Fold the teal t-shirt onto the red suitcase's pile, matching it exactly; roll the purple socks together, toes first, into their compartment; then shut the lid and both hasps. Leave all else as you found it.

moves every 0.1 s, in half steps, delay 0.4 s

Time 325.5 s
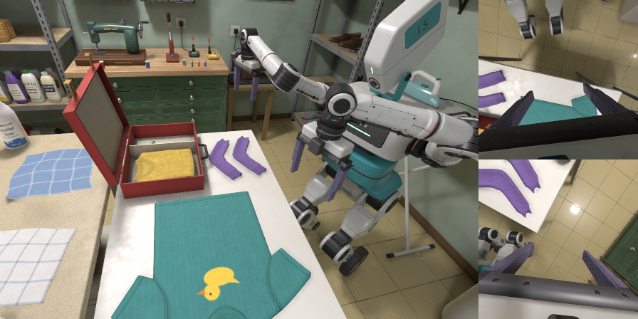C539 R520639545500600500443500582128e552589479 L563632384500600500557500418128e636577371

hold
R500496500 L500496500
R500486500e500486500 L500486500e500486500
R500474500e500472500 L500474500e500472500
R500462500e500462500 L500462500e500462500
R500454500e501458502 L500454500e499458503
R500450500e501456502 L500450500e499458503
R500454500e501458502 L500456500e498460501
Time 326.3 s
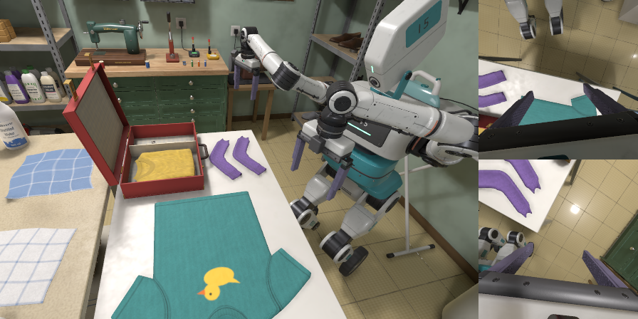C539 R520636545500600500443500582128e552588479 L563629384500600500557500418128e636576371

R500460500e500460500 L500460500e500460500
R500462500e500460500 L500460500e500460500
R500464500e499462498 L500462500e500460500
R500462500e500462500 L500462500e500460500
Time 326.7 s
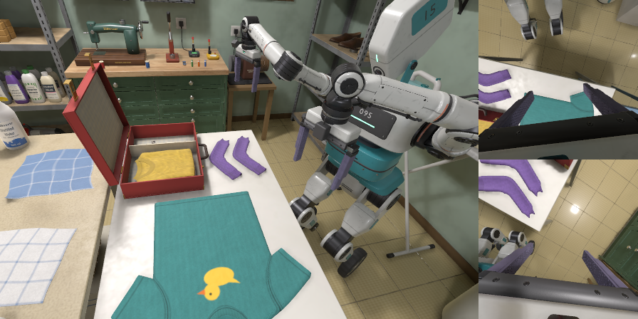C539 R520626545500600500443500582128e552579480 L563619384500600500557500418128e636567372

R500460500e500462500 L500462500e500462500
R500460500e500462500 L500462500e500462500
R500464500e500462500 L500464500e499462498
R500462500e500460500 L500462500e500460500
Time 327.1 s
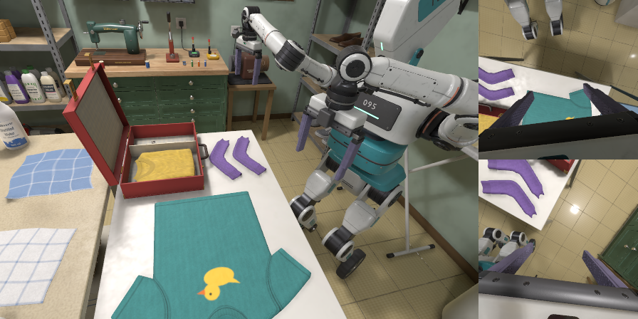C539 R520618545500600500443500582128e552570480 L563611384500600500557500418128e636558372

R500462500e500460500 L500460500e500460500
R500462500e500462500 L500462500e499462498
R500470500e499464498 L500470500e501464497
R500480500e498474497 L499482498e501472495
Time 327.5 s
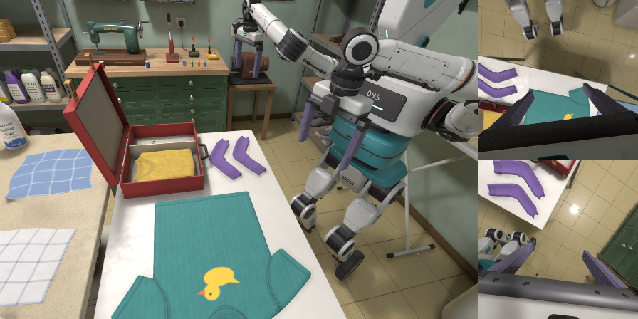C539 R520609545500600500443500582128e552562480 L563602384500600500557500418128e636550372

hold
hold
hold
L501496502
